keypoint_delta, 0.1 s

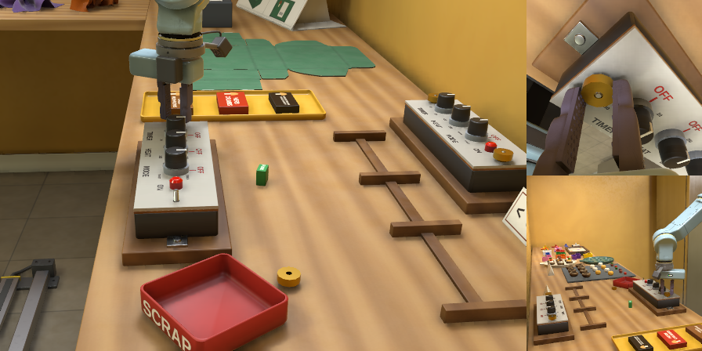R -113 318 900, 0 100 1, 92 0 -40, 23. Camera 398, 1 42 91, 100 -3 0

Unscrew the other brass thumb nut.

R502499507505500479492500521
